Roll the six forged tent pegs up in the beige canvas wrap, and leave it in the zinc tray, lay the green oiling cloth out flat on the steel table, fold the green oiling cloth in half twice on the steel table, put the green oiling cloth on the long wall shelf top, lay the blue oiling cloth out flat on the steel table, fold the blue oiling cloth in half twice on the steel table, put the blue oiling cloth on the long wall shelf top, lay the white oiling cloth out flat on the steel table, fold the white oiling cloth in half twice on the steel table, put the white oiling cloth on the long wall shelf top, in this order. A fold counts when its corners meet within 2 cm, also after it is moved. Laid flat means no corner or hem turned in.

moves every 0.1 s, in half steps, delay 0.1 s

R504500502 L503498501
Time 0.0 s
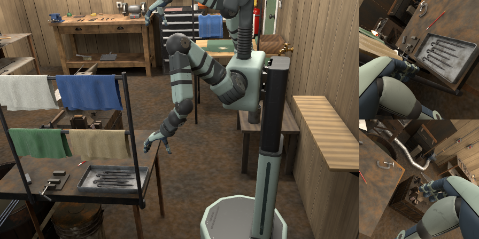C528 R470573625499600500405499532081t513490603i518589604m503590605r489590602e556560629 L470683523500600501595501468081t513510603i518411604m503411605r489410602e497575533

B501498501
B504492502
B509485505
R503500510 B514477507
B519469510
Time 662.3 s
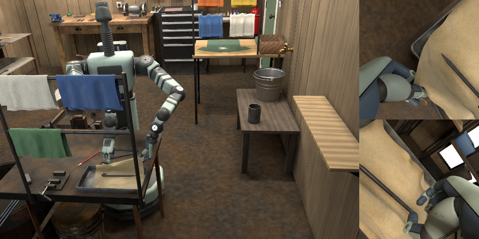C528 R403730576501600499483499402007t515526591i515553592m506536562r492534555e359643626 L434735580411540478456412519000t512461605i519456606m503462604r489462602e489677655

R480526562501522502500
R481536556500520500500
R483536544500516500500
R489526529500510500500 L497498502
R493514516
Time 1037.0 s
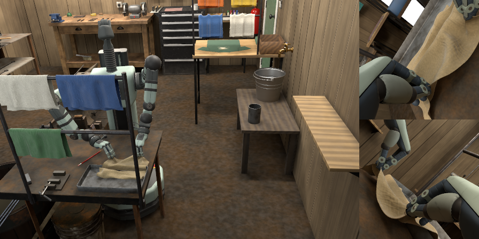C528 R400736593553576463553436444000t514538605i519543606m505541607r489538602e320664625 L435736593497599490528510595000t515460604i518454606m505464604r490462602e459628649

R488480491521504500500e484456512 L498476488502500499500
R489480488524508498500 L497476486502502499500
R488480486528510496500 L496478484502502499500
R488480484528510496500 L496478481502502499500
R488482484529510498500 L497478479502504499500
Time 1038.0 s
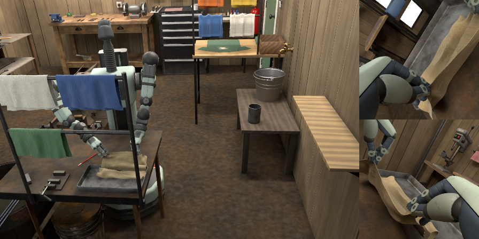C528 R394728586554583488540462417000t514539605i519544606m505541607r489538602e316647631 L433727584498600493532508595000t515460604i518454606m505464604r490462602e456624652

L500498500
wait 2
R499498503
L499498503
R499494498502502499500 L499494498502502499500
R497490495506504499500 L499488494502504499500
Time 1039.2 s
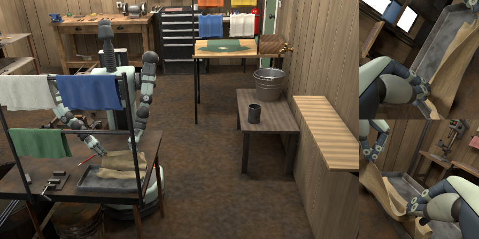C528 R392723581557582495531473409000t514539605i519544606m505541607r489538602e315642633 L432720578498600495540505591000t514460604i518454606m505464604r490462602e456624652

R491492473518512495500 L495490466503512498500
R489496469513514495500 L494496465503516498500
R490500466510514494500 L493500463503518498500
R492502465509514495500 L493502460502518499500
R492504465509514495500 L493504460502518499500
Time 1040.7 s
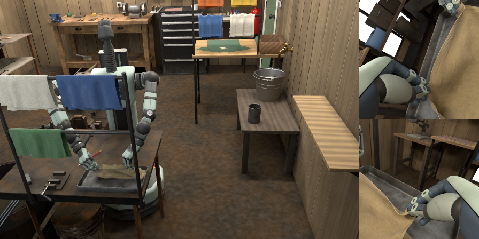C528 R388730560565576494507486401000t514539605i519544606m505541607r489538602e318652628 L429727555496600494565507576000t514459604i518454607m505464604r490462602e456647638

hold
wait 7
R498500501502502499500 L500500500
R500502500 L499504498
R501506497504502500500 L500510496503502498500
R500508496504502500500 L501512493505504497500
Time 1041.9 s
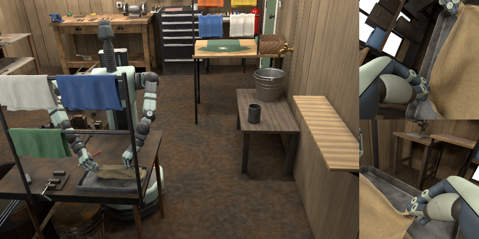C528 R388730560565576494506487401000t514539605i519544606m505541607r489538602e319653628 L429728555496600495565507576000t514459604i518454607m505464604r490462602e455649637

R499510494504502500500 L501516493505504497500
R501512493507504501500 L501518493504504495500
R502514495510504501500 L501518493506502494500
R500514496512504500500 L501518493506502494500
R500512496512504500500 L500518496504500495500
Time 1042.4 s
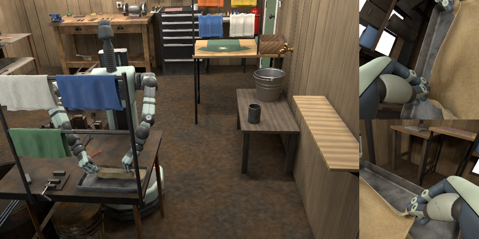C528 R387734558564576497503493400000t514539605i519544606m505541607r489538602e320654627 L429733553500600499567500574000t514459604i518454607m505464604r490462602e454655635

R500512496514504501500 L498516497504500495500
R500510496513504499500 L501512497504500495500
R501510497512504500500 L502510499504500495500
R502506499507502501500 L501508502
R500502500 L499504503
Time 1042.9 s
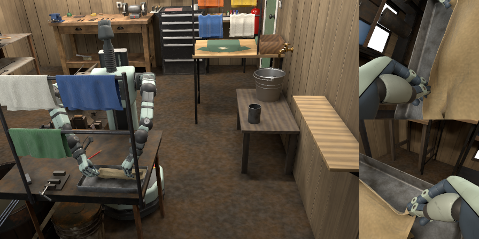C528 R388737557565576504500506400000t515539605i519544606m505541607r489538602e323657626 L429737551505600504567494574000t514459604i518453607m505464604r490462602e451662633

R498500501503500501500
L499500503
hold
hold
hold
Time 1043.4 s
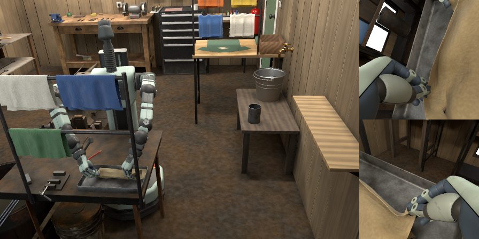C528 R387738557564576506500507400000t515539605i519544606m505541607r489538602e323657626 L429738551505600504567494574000t514459604i518453607m505464604r490462602e451663632

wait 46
L499498503
R500498500t502529485i496479490 L498498501t502476487
R501500497t501521490i497485493m499493495r500502500 L497498499t501484491i498517493m499502498r500498500
R502500495t499509496i498490496m499496497 L496498498t499495497i499511496m499498499r500497500
R501498493t498496500i499498499m499504499r500506500 L495498496500500500500t497507501i498501499m499490502r500493500
R501498493t498498500i498496499m500503500r500502500 L495498496t496503501i496503499m500494502r500498500
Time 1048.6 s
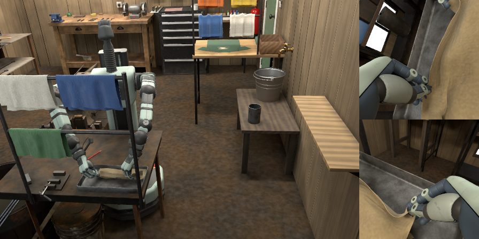C528 R388738556564576506500508400000t514540605i520545606m503539605r489540602e324658625 L429738550505600504567493574000t516460604i522455606m504464603r490460602e450664632

R499500494t498494500i498499499m500507501r500504500 L495498498t497507501i497502498m500492502r500496500
R499500494t498497499i498497498m500505501r500501500 L495498498i498504498m500495501r500498500
R500498496t499494499i498501498m500508501r500505500 L496498500t498508500i499499498m500491501r500495500
R501498497t500499499i499501498m500503500r500501500 L497498499t499504500i500500499m500498500r500498500
R501498497t500497499i499505497m500502500r500504500 L498500501t500504500i500496500m500498500r500496500
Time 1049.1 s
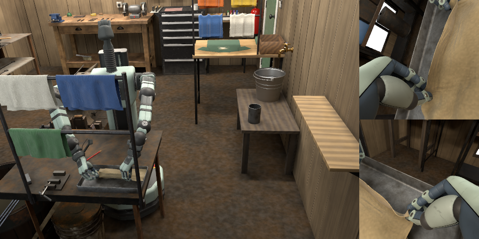C528 R387738553564576506500508400000t512532604i517543606m503546605r489545602e325659625 L427738548505600504567493574002t512468605i517456605m503452606r490454602e449667632

R499498498t500498500i500505500m500501500 L497500502t501501500
Rt501495501i501507502m500504500r500506500 Lt501503500i501493501m500496500r500494500
Rt501493501i501508502m500507500r500508500 L498496504t501506500i501491501m500493500r500492500
Rt500491501i501510501m500510500r501510500 Lt501509500i500490501m500490500r500491500
R501498502t500492500i500508500m500508500r500508500 Li500493500r500493500
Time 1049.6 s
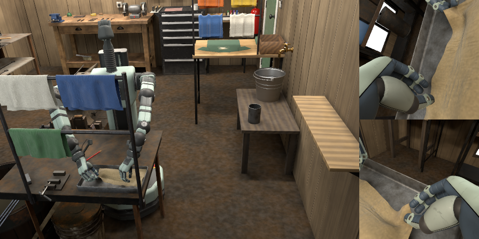C528 R387738553564576506500508400013t513527605i517552605m503552605r489552602e325659625 L427738547505600505567493574014t512474605i518448605m503448606r490447602e448668632

hold
hold
hold
R499498503
R498492504r500501500 L500492504i500499500
R495486503i500501500m500501500 L500486504
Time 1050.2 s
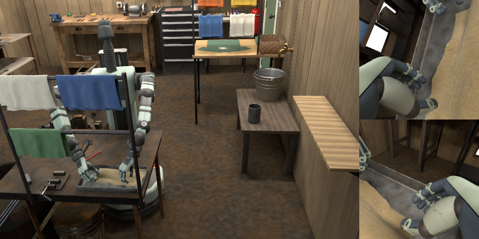C528 R387738553564576506500508400028t512519605i517559605m503560605r489560602e325659625 L427738547505600505567493574028t513481605i518441605m503440606r490440602e448668632

R491480505 L499480507t500501500r500499500
R490476506 L500476509
R487476505 L500476509
R490478506 L499478507
R493484504 L498484505
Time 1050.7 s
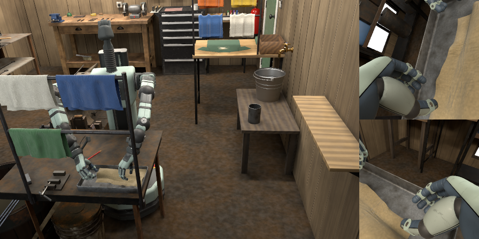C528 R385733553564576506500507400029t512519605i517560605m503561605r489561602e323655626 L427733548505600504567493574029t513481605i518440605m503440606r490439602e449664632

R496488505 L500488504
R498494504
hold
hold
R503500501497500502500 L500498504498498501500
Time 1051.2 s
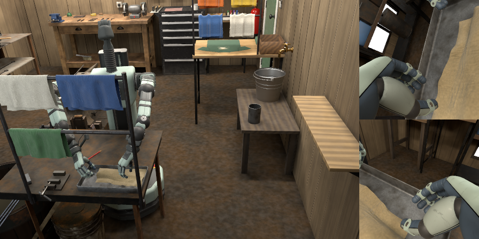C528 R384731554564576506500508400029t512519605i517560605m503561605r489561602e322654627 L427731548505600505567493574029t513482605i518440605m503440606r490439602e449662632

R505500502494500506500 L502500503497496502500
R508502502493498511500 L504502502495494503500
R511502503491498517500 L506502503491492505500
R515504503487498521500 L507504505490488506500
R520504503483496523500 L509506504488484507500
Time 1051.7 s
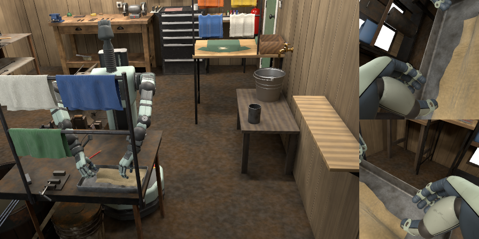C528 R386732553557582501500501400029t512519605i517560605m503561605r489561602e325652627 L427732548502600500563499577029t513482605i518440605m503440606r490439602e450659633

R520506503483496526500 L508506502486484508500
R519506501483496526500 L507506501486486508500
R519504501483496526500 L505506502486486508500
R517506502483496526500 L506508503488484507500
R517506502483496526500 L506506503488484507500
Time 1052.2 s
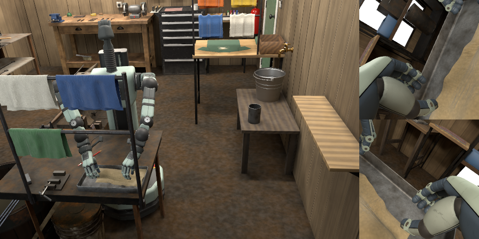C528 R391735553534593488506485401029t512519605i517560605m503561605r489561602e339648627 L429734548495599487550514586029t513482605i518440605m503440606r490439602e454654635

R518508504483496526500 L507506501486484508500
R520508503483496526500 L507508501486484508500
R519508501483496526500e543514503 L508508502488486507500
R514506501485498522500e540516502 L505506502490488506500
R513506502488498519500 L504506502490488506500
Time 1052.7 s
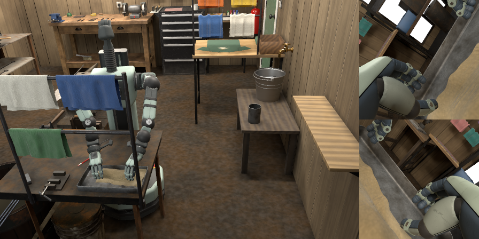C528 R395737552514596475514473405029t512519605i517560605m503561605r489561602e350649628 L431736547491597476537526589029t513482605i518440605m503440606r490439602e456653635

R508504502491498512500 L501504502493492504500
R505500502495498507500 L501500502497496502500
R501498502498500504500 L498498501
hold
hold
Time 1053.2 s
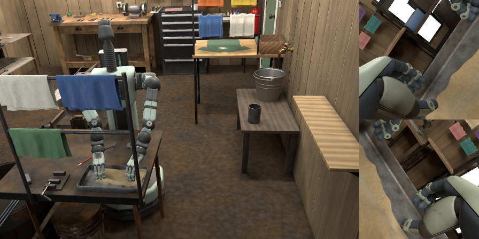C528 R396738552506595470518469406029t512519605i517560605m503561605r489561602e356651629 L432737547490595471532531590029t513482605i518440605m503440606r490439602e457654635

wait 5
Lt504499500i500496500m500499500
Lt524487498i501481499m500490502r500496501
Lt540470488i503463493m500470502r498479501
Lt538455473i504450480m500446490r497462495
Lt516448464i504461479m500446480r496452483
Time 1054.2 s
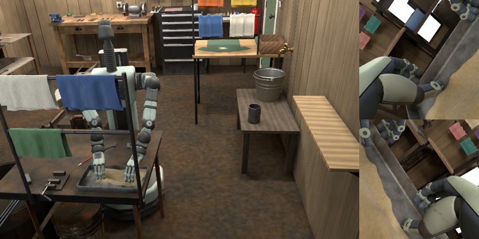C528 R396738552506595470518469406029t512519605i517560605m503561605r489561602e356651629 L432737547490595471532531590036t546463599i520411602m503419609r489425604e457654635

Lt494457468i502479484m501465480r497462480
Lt488476482
Lt492492494i500501500
Lt498499500i499514509m500507505r501502501
Lt502503502i498534511m500528513r502517510
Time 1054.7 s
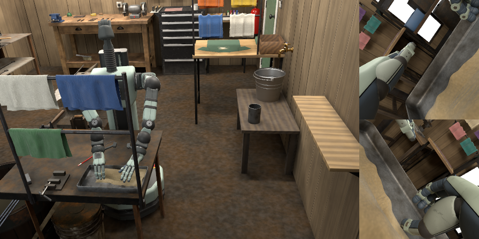C528 R396738552506595470518469406029t512519605i517560605m503561605r489561602e356651629 L432737547490595471532531590021t550414563i522386587m504375590r485381584e457654635

Lt503504504i498542504m500546508r503538511
Lt503504503i498533496m500543500r503544502
Lt503503502i499516495r502534494
Li500506496m500509497
Lm500504497
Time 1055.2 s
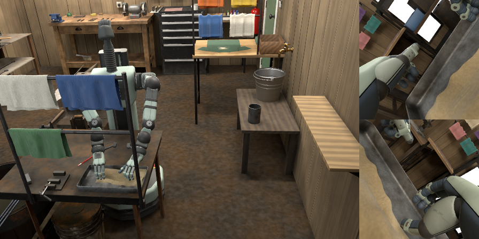C528 R396738552506595470518469406029t512519605i517560605m503561605r489561602e356651629 L432737547490595471532531590000t553419567i519431590m504426596r489431590e457654635

hold
Rt504501500i500504500m500501500 Li500501500
Rt523511498i501519499m500510502r500505501
Rt540529488i503538493m500529502r499522501
Rt539545474i504546484m500554490r498539496
Rt517552464i503535481m500553480r497548484
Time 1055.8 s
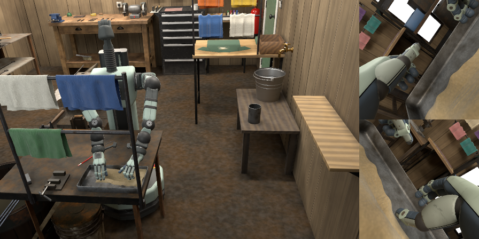C528 R396738552506595470518469406035t536529603i519581604m503573608r489569603e356651629 L432737547490595471532531590000t554419567i520433588m504429594r489434589e457654635

Rt496542468i502519486m501534480
Rt488526480i501508493m501514488r499517488
Rt493510492i500501499m500504496
Rt497502499i499487508m500493506r500499501
Rt501498502i498467510m500472513r501483509
